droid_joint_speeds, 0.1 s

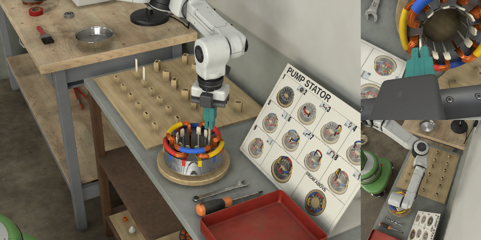R joints 11 77 96 83 -78 -83 46, 618 -429 154, 0 -1 -100, -62 79 -1, 2. Torso joints 532. Base. Camera -132 -1470 1007, 44 71 -55, 84 -54 -1

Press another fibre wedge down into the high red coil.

[0.05, -0.09, 0.18, -0.16, 0.04, 0.22, 0.05, 1.00, 0.004, 0.000, 0.000, 0.00]
